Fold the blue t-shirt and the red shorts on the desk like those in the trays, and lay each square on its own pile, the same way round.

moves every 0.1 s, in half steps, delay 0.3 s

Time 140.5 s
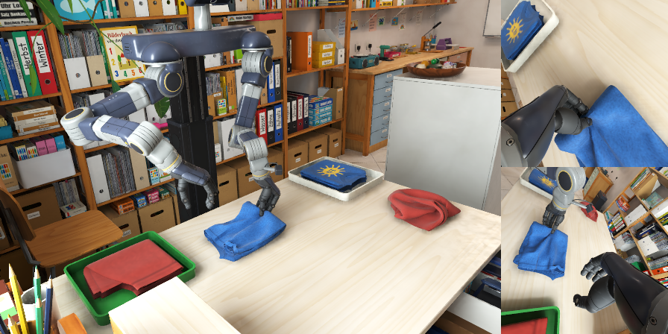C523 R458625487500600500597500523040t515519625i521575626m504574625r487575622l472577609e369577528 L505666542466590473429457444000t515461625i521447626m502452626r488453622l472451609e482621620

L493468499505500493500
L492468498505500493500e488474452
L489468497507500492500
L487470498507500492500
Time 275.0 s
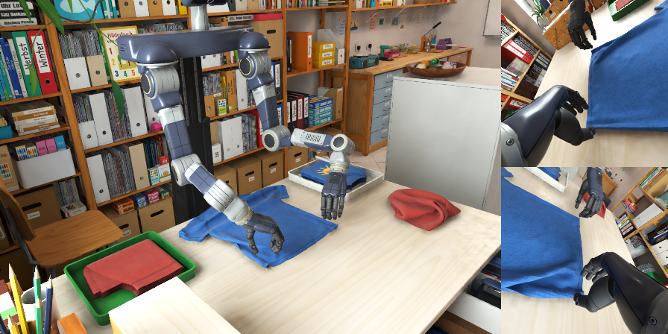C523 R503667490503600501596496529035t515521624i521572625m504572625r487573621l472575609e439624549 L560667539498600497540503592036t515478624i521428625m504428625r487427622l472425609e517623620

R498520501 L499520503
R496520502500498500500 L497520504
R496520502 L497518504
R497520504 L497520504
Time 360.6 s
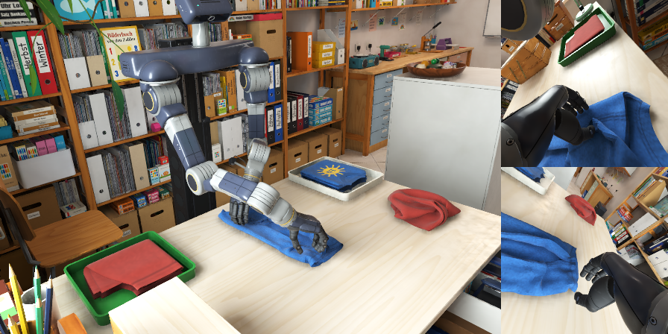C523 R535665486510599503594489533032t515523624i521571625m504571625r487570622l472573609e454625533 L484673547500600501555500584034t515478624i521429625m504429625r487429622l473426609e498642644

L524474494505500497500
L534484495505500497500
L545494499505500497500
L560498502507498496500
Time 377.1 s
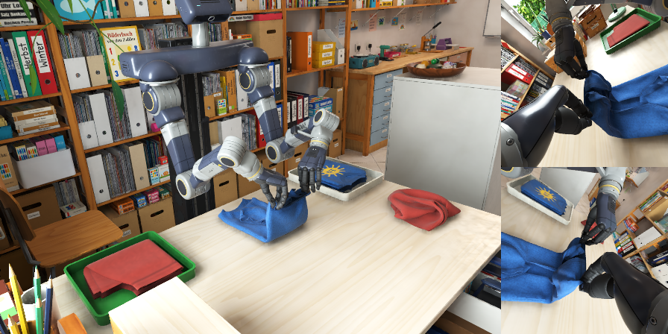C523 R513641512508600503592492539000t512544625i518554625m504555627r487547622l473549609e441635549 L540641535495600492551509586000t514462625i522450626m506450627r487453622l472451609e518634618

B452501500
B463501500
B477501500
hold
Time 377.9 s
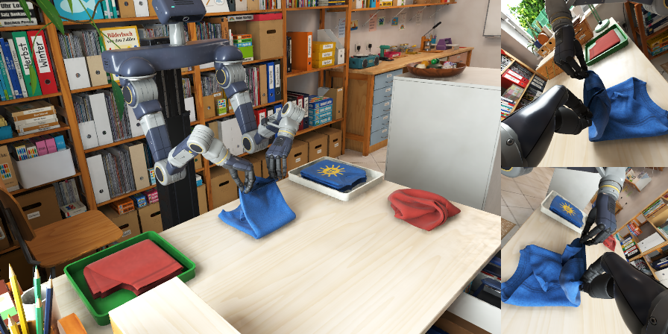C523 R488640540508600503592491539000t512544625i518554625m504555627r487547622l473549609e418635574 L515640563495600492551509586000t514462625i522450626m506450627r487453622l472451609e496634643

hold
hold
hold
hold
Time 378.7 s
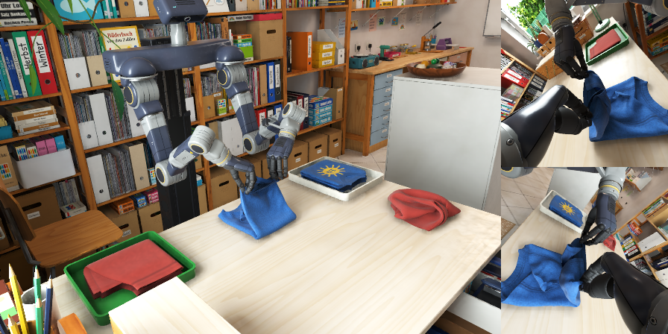C523 R489640539508600503592491539000t512544625i518554625m504555627r487547622l473549609e418635574 L516641562495600492551509586000t514462625i522450626m506450627r487453622l472451609e496634643

R489514513 L489514513
R483520518 L483520518
R479524520 L478524523
R478528523 L477528526
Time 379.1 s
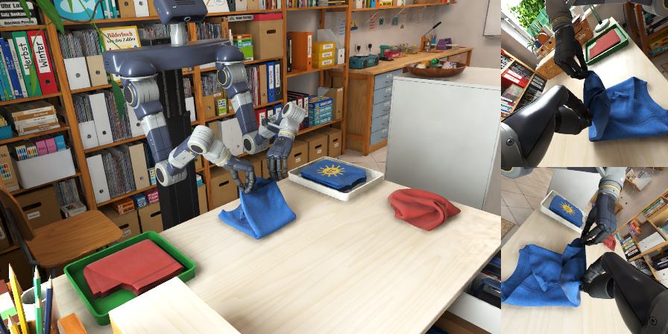C523 R488640539508600503592491539000t512544625i518554625m504555627r487547622l473549609e418635574 L515641563495600492551509586000t514462625i522450626m506450627r487453622l472451609e496634643

R477530524 L477530526
R477532524 L477530526
R477530524 L477532526
R477530526 L477532526
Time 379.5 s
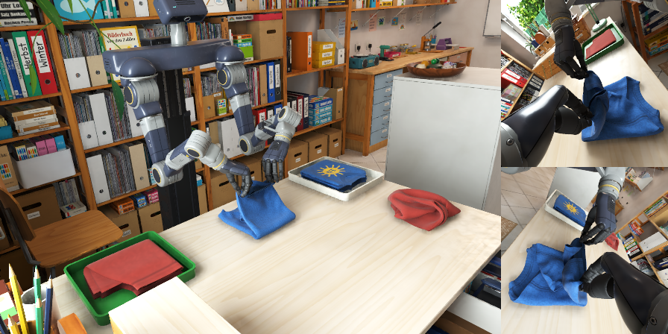C523 R484646543508600503592491539000t512544625i518554625m504555627r487547622l473549609e413638579 L511646567495600492551509586000t514462625i522450626m506450627r487453622l472451609e491637648

R477532526 L477530526
R479532525501498502500 L477530526
R479530525 L477532524
R479532525500500500500 L477532524
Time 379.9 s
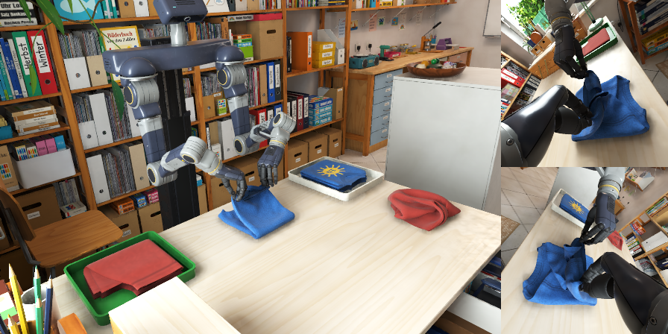C523 R480652548508600503592491539000t512544625i518554625m504555627r487547622l473549609e406641586 L507652572495600492551509586000t514462625i522450626m506450627r487453622l472451609e485640655

R477532524 L477532524
R477530524 L479532525
R480528522 L480528522
R484522517 L484522517
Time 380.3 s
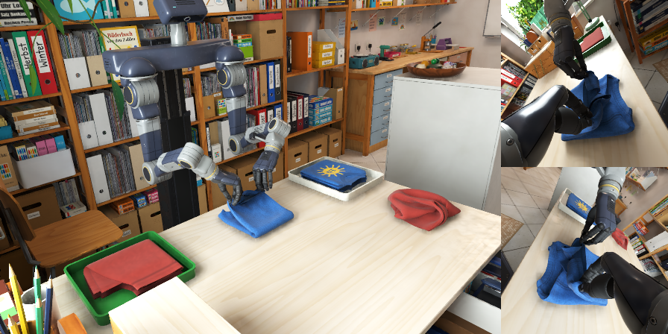C523 R475659553508600503591492540000t512544625i518554625m504555627r487547622l473549609e400642592 L502659577495600492550509586000t514462625i522450626m506450627r487453622l472451609e479641662

R490516512 L489516513
R495508507
hold
hold
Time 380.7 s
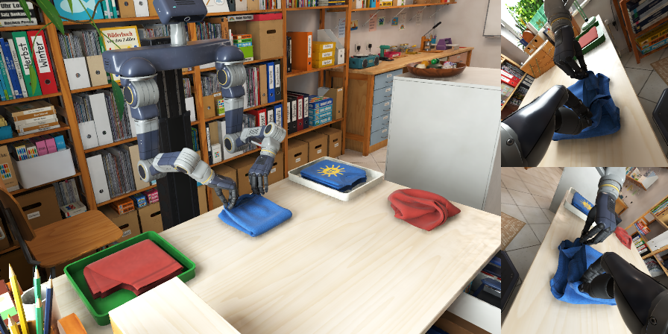C523 R472664557508600503591492540000t512544625i518554625m504555627r487547622l473549609e395642598 L499664581495600492551509586000t514462625i522450626m506450627r487453622l472451609e474642667

R498502501
hold
hold
hold
hold
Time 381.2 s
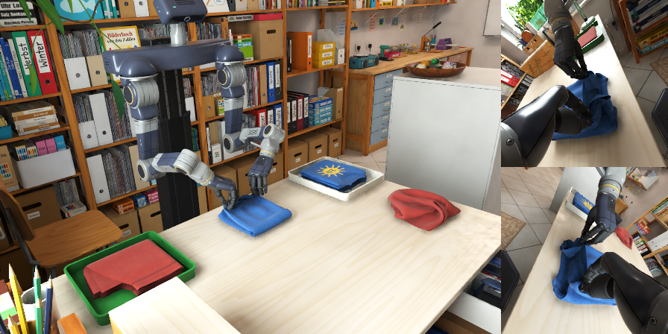C523 R471665558508600503591492540000t512544625i518554625m504555627r487547622l473549609e394642599 L498665582495600492551509586000t514462625i522450626m506450627r487453622l472451609e473642668

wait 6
R501496497499500498500 L501496497499500498500
R507488492496500497500 L507488492497500495500
R513480486492502498500 L513480486495498491500
R517474484488502495500 L516476483494498489500
R516474483487502493500 L516474483493498488500
R514478483486502494500 L514476483493498488500
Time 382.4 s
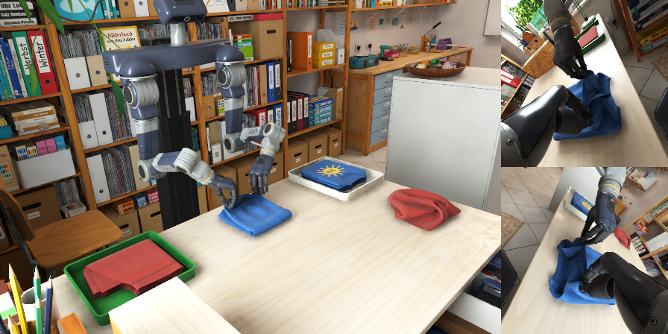C523 R472663556509600501591491540000t512544625i518554625m504555627r487547622l473549609e395642598 L500663580498600491551509586000t514462625i522450626m506450627r487453622l472451609e474642667

R513482486486502494500 L513480486491498487500
R510486490483502493500 L510488490490498485500
R505494497483502493500 L504494495491498484500
R501500502483502493500 L500498500491496484500
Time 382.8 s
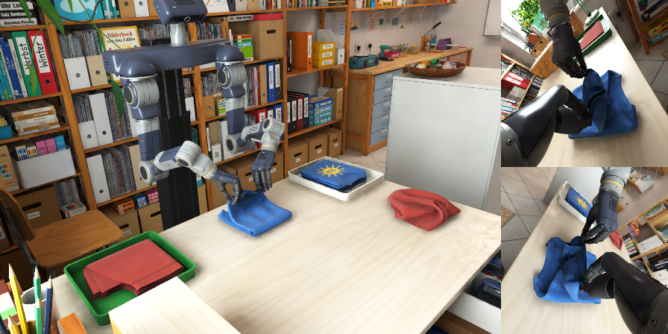C523 R476658552513599491592492539000t512544625i517554625m504555627r487547622l473549609e397642595 L504657576507599486550509586000t514462625i522450626m506450627r487453622l472451609e476642665

R497506506482502492500 L496506505491496482500
R493512508482504492500 L490514507491498482500
R492520511482504492500 L490520510489498483500
R490524512481502490500 L488524511488498482500
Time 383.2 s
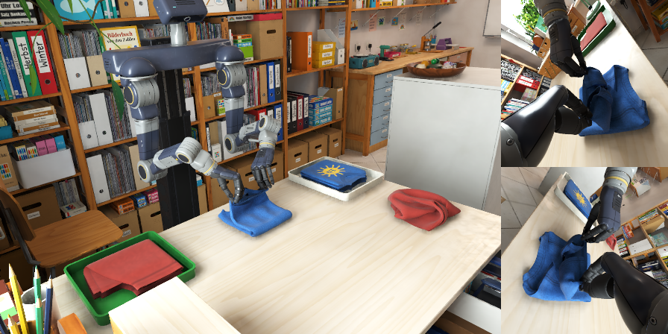C523 R478656550518596479592492539000t512544625i517554625m504555627r487547622l473549609e395642597 L506656574519596480549509587000t514462625i522450626m506450627r487453622l472451609e475642666

R490526515481502490500 L488526511488498482500
R489528513480502493500 L489528513488498482500
R489528513480502493500 L487528514489498483500
R488528516481502490500 L485528515489498483500
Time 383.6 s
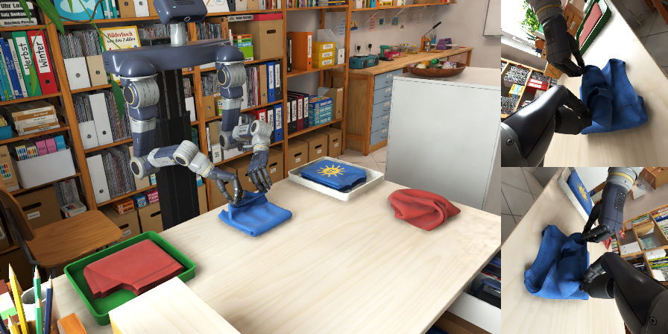C523 R477660552524591465592491538000t512544625i517555625m504555627r487547622l473549609e386641605 L504660575532591473549509587000t514462625i522450626m506450627r487453622l472451609e467641675

R488528516483502489500 L487528514489498483500
R488526516485502492500 L487526514490498485500
R489520513488500495500 L488520511492498489500
R491514509491500496500 L491514509496500493500
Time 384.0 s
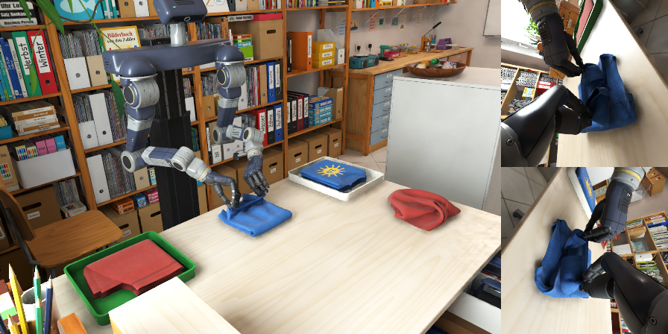C523 R475665554529583453592490538000t512544625i517555625m504555627r487547622l473549609e376637613 L502665578543583466549510587000t514462625i522450626m506450627r487453622l472451609e460638685

R496510505 L497508506498500496500
L497504504
R497502504
hold
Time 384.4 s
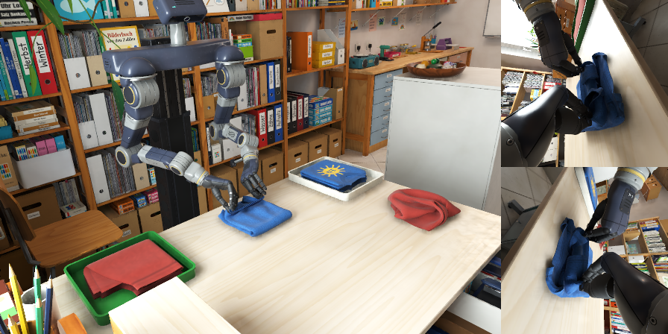C523 R474668555531578446592489538000t512544625i517555625m504555627r487547622l473549609e369634617 L501668579549578462549511587000t514462625i522450626m506450627r487453622l472451609e455636692

hold
hold
R493504508497502499500 L493504508499500498500
R489504513495502498500 L489504513497498495500
R486504517494504497500 L483504516496496493500
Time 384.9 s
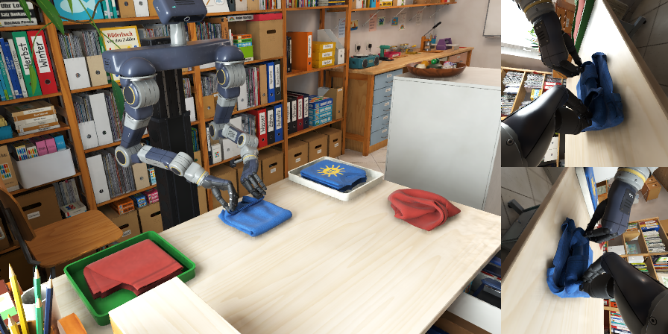C523 R474668555531578446592489538000t512544625i517555625m504555627r487547622l473549609e369633617 L501668579550578462549511587000t514462625i522450626m506450627r487453622l472451609e455635692

R485506519494504497500 L483506518496496493500
R485506519493502499500 L483506518497496495500
R486504517495502498500 L485504515500498496500
R491504509497502499500 L491504509
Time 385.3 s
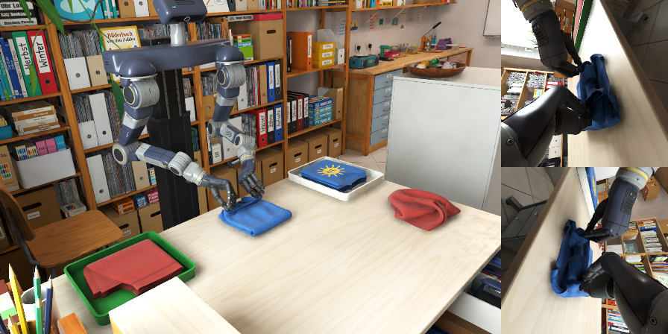C523 R472668558531576443593489536000t512544625i517555625m504555627r487547622l473549609e366631620 L499668581553576462547511587000t514462625i522450626m506450627r487453622l472451609e453634695

L496504505499500498500
hold
hold
hold
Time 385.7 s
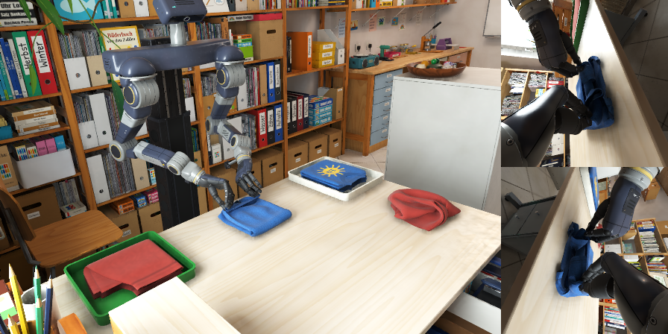C523 R470669560531574440593490535000t512544625i517555625m504555627r487547622l473549609e362628622 L497669584556574462547510588000t514462625i522450626m506450627r487453622l472451609e450631699

hold
R497502504t507529486i502485494m501489495r500502500l499502500 Lt504468484i497517492m499510494r500498500l499498500
Rt505510494i502496497m500499497r500507500l498509501 Lt502486493i498502498m498497498r500493500l499493501
Rt503488499i502511500m500511499r499518502l499519501 Lt501507499i499487501m499487500r499482502l499481501
Rt503482500i502514500m500513499r500518500l500521500 Lt502515500i500485500m500484500r499480501l500480500
Rt502477501i502516501m500514500l501514499 Lt502519501i500481499m500487499r501487500l501487499
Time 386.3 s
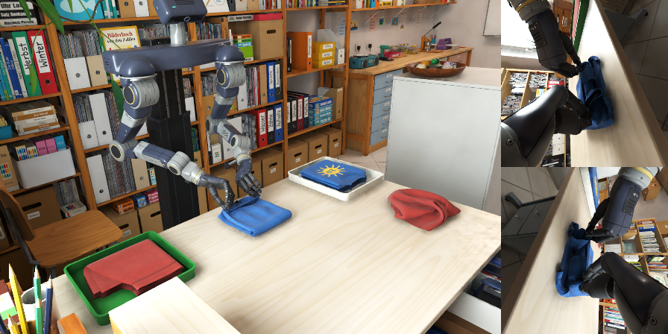C523 R470669560531574440593490535000t512544625i519555625m504555627r487548622l472550609e362629622 L497669584556574462547510588000t514462625i521450626m505450626r487452622l472450609e450631699

Rt500487501i501508501m500507500r501508499l501506499 Lt500511500i500489499m500490499r501492499l501493499
Rt500496500i500502500m500502500r500505500l501502499 Li500495500m500495500
hold
hold
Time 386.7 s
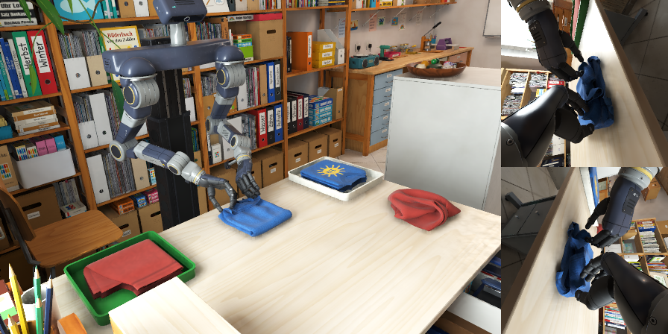C523 R470669560531574440593490535026t515527624i521568625m504568625r487566622l472571610e362629622 L497669584556574462547510588024t515474625i521434626m504435626r487433623l472431610e450631699

Lt500499500
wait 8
R491498505 L496498509499500503500
R484494509504500498500 L493494517
R480488513506500499500 L492488523500500504500
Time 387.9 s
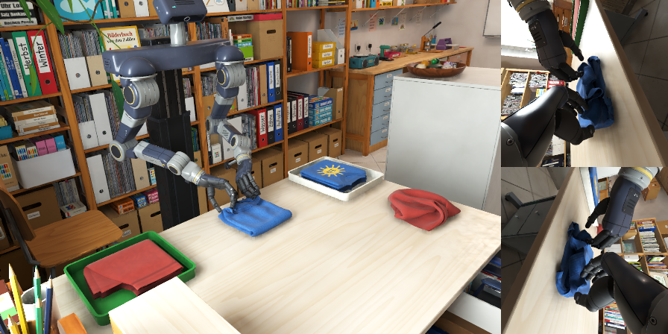C523 R470669560531574440593490535032t515523624i521570625m504570625r487571622l472573609e362629622 L497669584556574462547510588032t515476624i521429625m504430625r487429622l472428609e450631699

R478486514509502500500 L491484525500498509500
R477484508511504499500 L493482522499496512500
R480482504512504498500 L494484519500496513500
R482482505515504499500 L500482516501494515500
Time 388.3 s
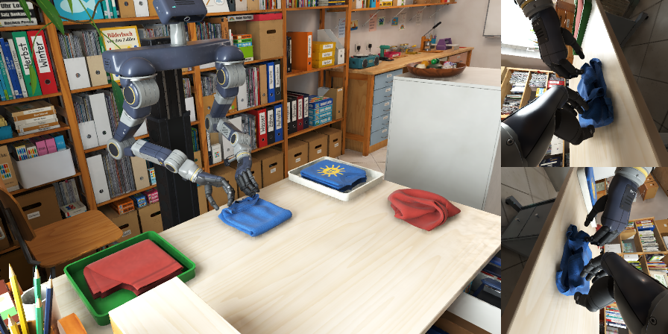C523 R467667561531575442593488535032t515523624i521570625m504570625r487571622l472573609e360627623 L496667586554575462546512588032t515476624i521429625m504430625r487429622l472428609e449629701

R485480501516508500500 L501480515502492517500
R485480501518510499500 L501480515503490519500
R487480500521510500500 L500480513501490520500
R486482499522512499500 L501480511501488522500
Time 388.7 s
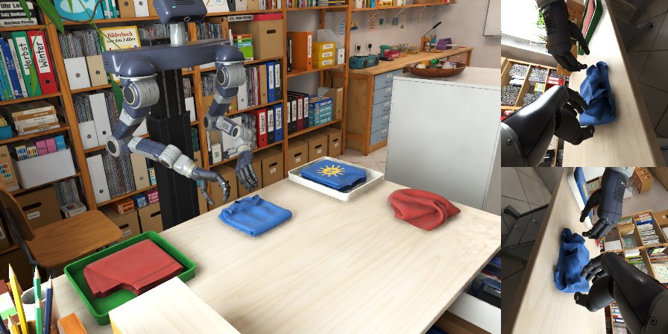C523 R463662562530581449594484530032t515523624i521570625m504570625r487571622l472573609e358625625 L495662591546581464541516590032t515476624i521429625m504430625r487429622l472428609e447628703

R487480498523514497500 L503480510501486522500
R490486498520512499500 L502484508501488520500
R493490499515510499500 L501490506501490515500
R496496500
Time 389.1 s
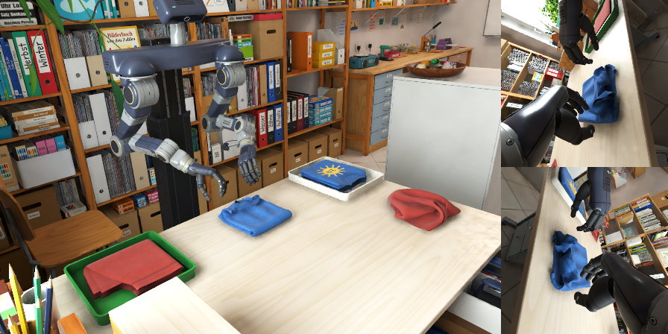C523 R460657562526588460596480519032t515523624i521570625m504570625r487571622l472573609e361626627 L496657593536588469530521593032t515476624i521429625m504430625r487429622l472428609e446628701

R496500502502502499500 L497500504499498503500
hold
hold
hold
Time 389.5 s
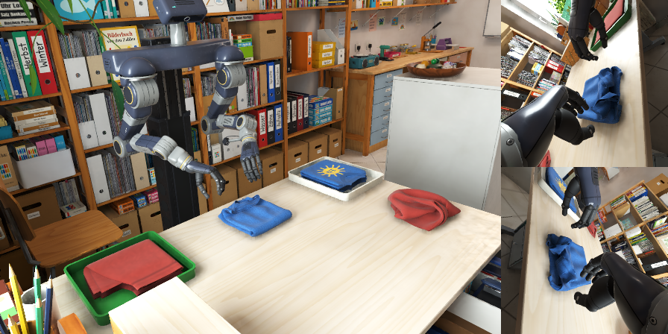C523 R460655561525591467597477511032t515523624i521570625m504570625r487571622l472573609e364627627 L496655594529591471522522595032t515476624i521429625m504430625r487429622l472428609e445630698

hold
R497506504 L496506502
hold
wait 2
R497500504 L497500504
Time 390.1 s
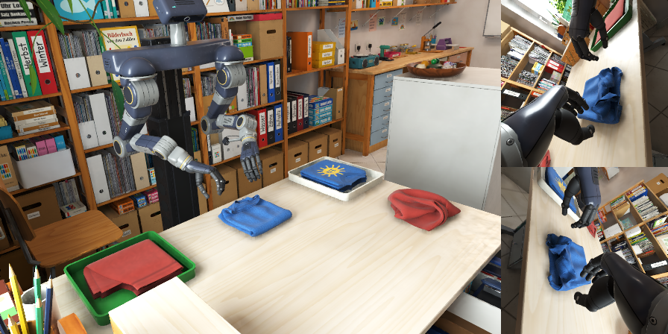C523 R460655561525591467597477511032t515523624i521570625m504570625r487571622l472573609e364627628 L496655594529591471522523595032t515476624i521429625m504430625r487429622l472428609e445630698

R497486504e528508476 L497486504e518504470
R497468504e528490476 L497468504e518486470
R496458505e528482476 L496458505e523478472
R496456505e529486473 L496456505e525482471
R496460505e529486473 L496460502e525484471
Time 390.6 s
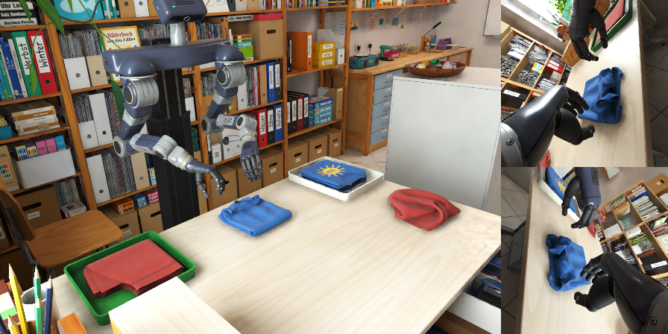C523 R460654561525591467597477511032t515523624i521570625m504570625r487571622l472573609e364626628 L496654594529591471522523595032t515476624i521429625m504430625r487429622l472428609e445628698

R497472504e527484474 L496472502e523482472
R497490504e525496475 L497488504e522494473
L497500504
hold
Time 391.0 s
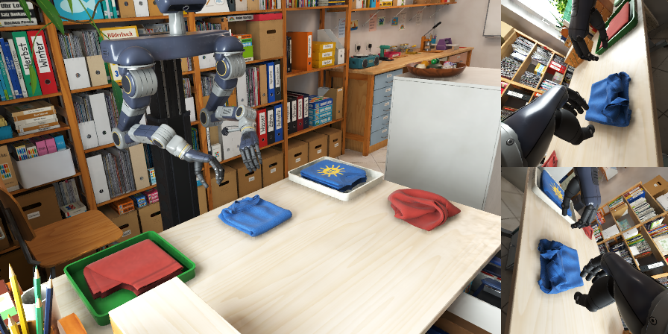C523 R460643561525591467597477511032t515523624i521570625m504570625r487571622l472573609e364617628 L496643594529591471522523595032t515476624i521429625m504430625r487429622l472428609e445619698

hold
hold
R502502504504502503500t500497500i500503500m500503500r500503500l500503500 L498504505t500504500i500497500m500496500r500496500l500496500
R509504504506506506500t500489500i500512500m500512500r500511500l500512500 L502506508499500503500i500496500
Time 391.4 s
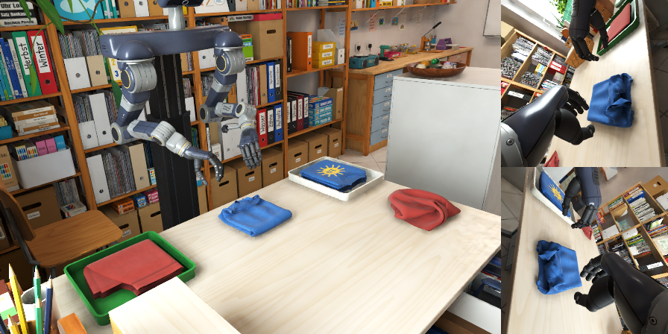C523 R460642562525591467597477511032t515523624i521570625m504570625r487571622l472573609e364613628 L496642594529591471522523595032t515476624i521429625m504430625r487429622l472428609e445616698

R515506503507510510500t500481500i500518500m500516500r500517500l500518500 L505508509500498504500i500497500
R521508505511514512500t500485500i500515500m500515500 L508508511500498504500
R527510504515518515500r500509500 L509510513501498506500
R530512505516520517500 L510512515502496508500
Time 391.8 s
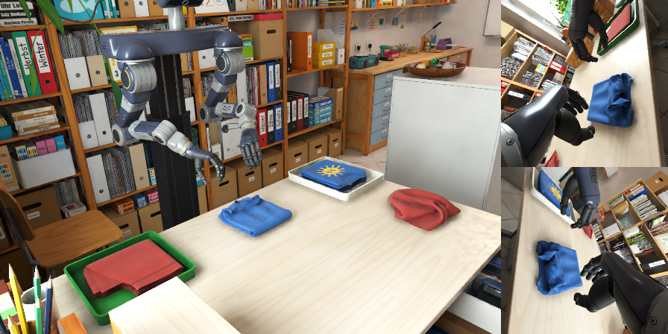C523 R460642562523592468597479509035t515522624i521572625m504572625r487573622l472575609e366615627 L496642594529591471522523595036t515478624i521428626m504427626r487427622l472425609e444616698

R530512505516520517500 L513514516500496509500
R530514505515520515500 L513514516499496507500
R530514505515520515500 L510512515499496507500
R530516505515520515500 L510512515502496508500
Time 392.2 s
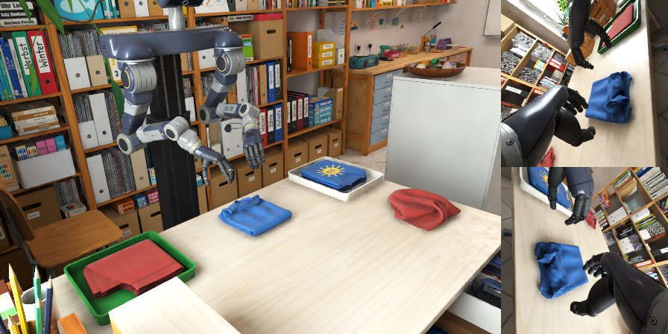C523 R466644562509597476599490494069t515505624i521589625m504589625r487590622l473590609e374621618 L499643596525593473519523595039t515480624i521426626m504426626r487425622l472424609e444616697

R530516505513520516500 L513514516502496508500
R529518507513522516500 L513516516500496509500
R529518507512522514500 L513516516500496509500
R529518507511520512500 L513514516500496509500
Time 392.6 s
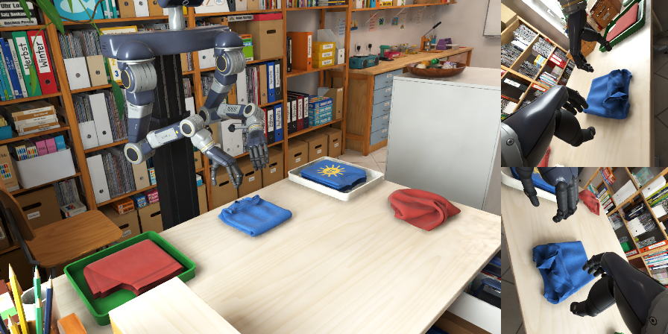C523 R473646563494599487598503479070t515504624i521589625m504590625r487590622l473590609e384627606 L502646599520594474514524596039t515480624i521426626m504426626r487425622l472424609e444617695

R528520505511522512500 L511514517500496509500
R526522506514522513500 L510516515500496509500
R526524506513522511500 L513518516500496509500
R526526506513524511500 L515518515500494509500
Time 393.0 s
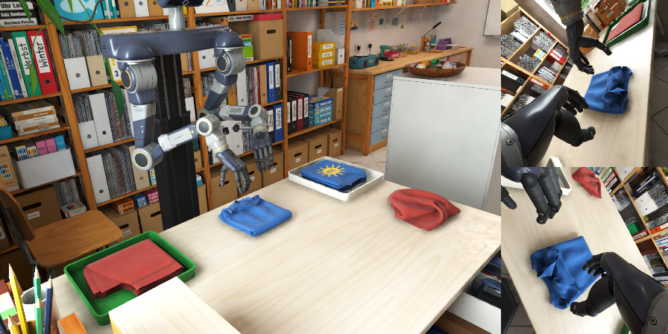C523 R479650564482598498592516465070t515504624i521589625m504590625r487590622l473590609e394628595 L505648602514596475510524597039t515480624i521426626m504426626r487425622l472424609e444618692

R526528506513524511500 L513516516500494509500
R524528507513524511500 L511518517500496509500
R522526507512522510500 L513516516500496509500
R519524506508520507500 L511516512500496509500
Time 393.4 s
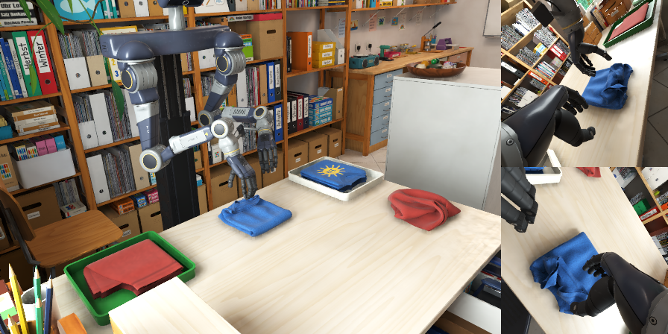C523 R485655565473596512582529451070t515504624i521589625m504590625r487590622l473590609e403627588 L509651604508597475505525597039t515480624i521426626m504426626r487425622l472424609e445619690

R514518504506516506500 L507512510499496507500
R507514505505510504500 L503510510
hold
R497504504500502500500 L497504504500500500500
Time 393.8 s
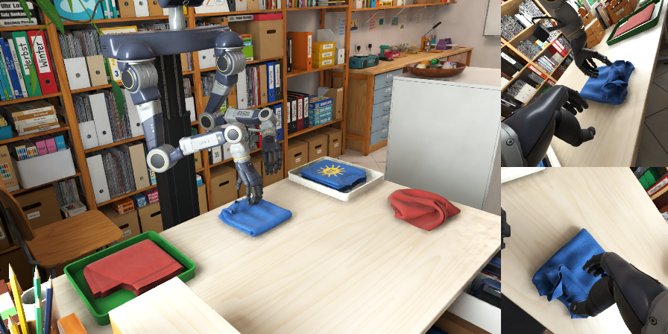C523 R490660567469592525570540441070t515504624i521589625m504590625r487590622l473590609e411626583 L512654607502597476500524597039t515480624i521426626m504426626r487425622l472424609e446620687

R496502502
hold
hold
hold
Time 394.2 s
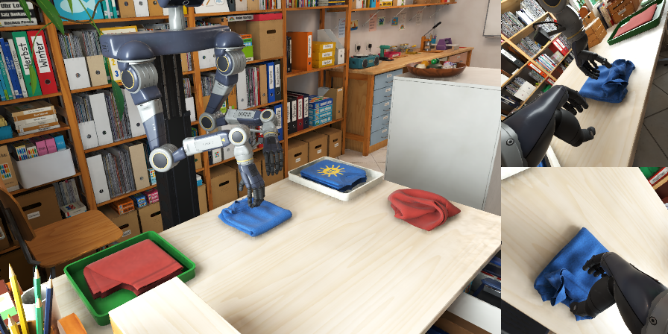C523 R492662567469590529567543439070t515504624i521589625m504590625r487590622l473590609e413625583 L512655608501597475498525597039t515480624i521426626m504426626r487425622l472424609e446620687

R498500501
R497498499
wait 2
R496502502
hold
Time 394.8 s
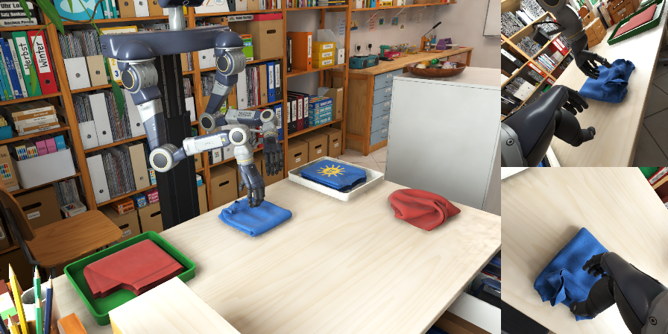C523 R492661567469590529566543439070t515504624i521589625m504590625r487590622l473590609e413625583 L512655608501597475498525597039t515480624i521426626m504426626r487425622l472424609e446620687

R496506502
R496510502
R495518503
R496524505
R494526506
R493522508
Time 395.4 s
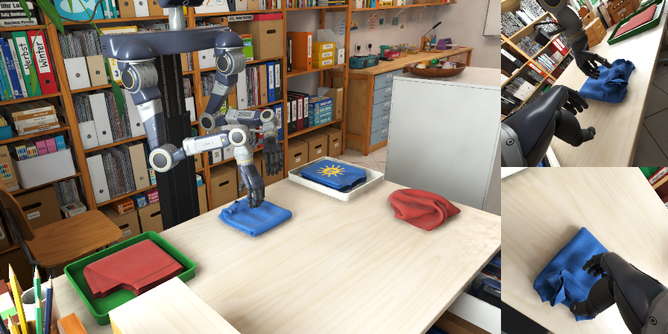C523 R492662567469591529566543439070t515504624i521589625m504590625r487590622l473590609e412625583 L512655608501597475498525597039t515480624i521426626m504426626r487425622l472424609e446620687

R487516514
R480510522
R477506526
R477504524
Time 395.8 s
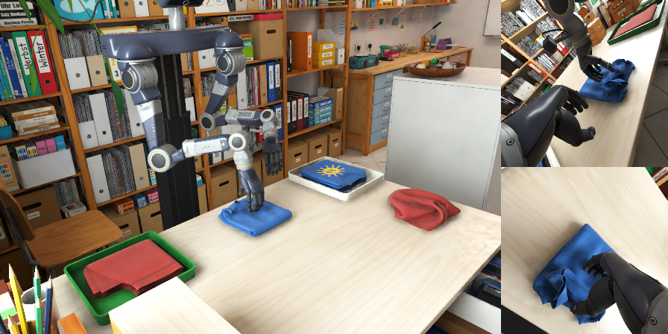C523 R491667568469590529566543439070t515504624i521589625m504590625r487590622l473590609e411626584 L512655608501597475498525597039t515480624i521426626m504426626r487425622l472424609e446620687

R477504524
R477502526i500499500
R479502525
R477502524
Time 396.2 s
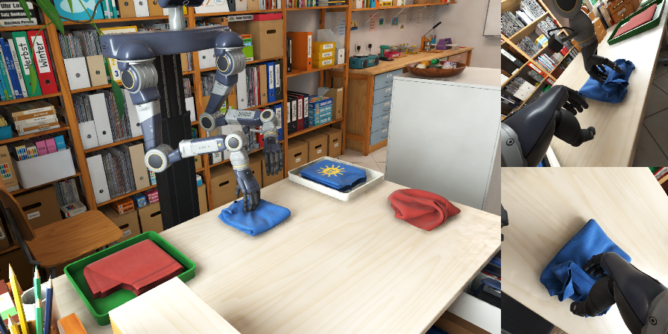C523 R487668572469591529566542438070t515504624i521590625m504590625r487590622l473590609e406627587 L512655608501597475498525597039t515480624i521426626m504426626r487425622l472424609e446620687

R477502524
R477502524
R478502523
R478502523
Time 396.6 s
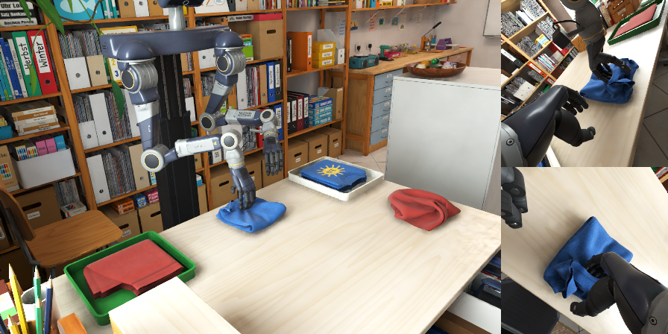C523 R483668577469591529566542438070t515504624i521589625m504590625r487590622l473590609e402628590 L512655608501597475498525597039t515480624i521426626m504426626r487425622l472424609e446620687

R478502523
R479500520
R480500518
R484500513
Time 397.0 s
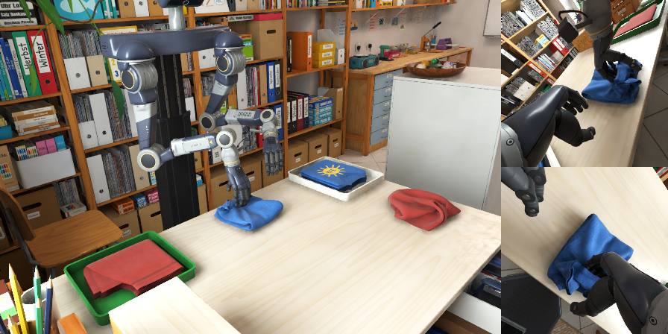C523 R479668581469591529567542438070t515504624i521589625m504590625r487590622l473590609e397628593 L512655608501597475498525597039t515480624i521426626m504426626r487425622l472424609e446620687

R490502510
hold
hold
hold
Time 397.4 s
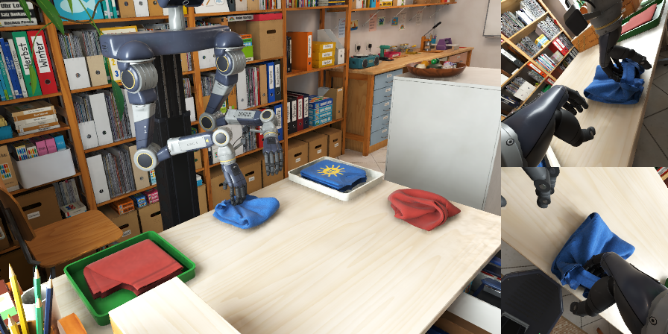C523 R475668585469591529566542439070t515504624i521589625m504590625r487590622l473590609e394628595 L512655608501597475498525597039t515480624i521426626m504426626r487425622l472424609e446620687

hold
hold
hold
hold
